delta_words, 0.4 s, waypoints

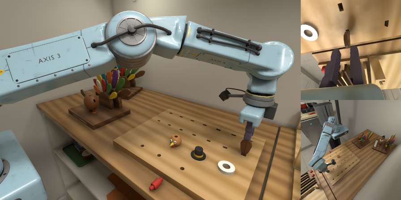R 280 263 394, 0 100 -1, 67 1 75, 19. Base. Camera 363, -1 38 93, 100 1 0

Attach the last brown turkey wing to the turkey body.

R left 3 down 47 near 3 tipaway 0 B500500500
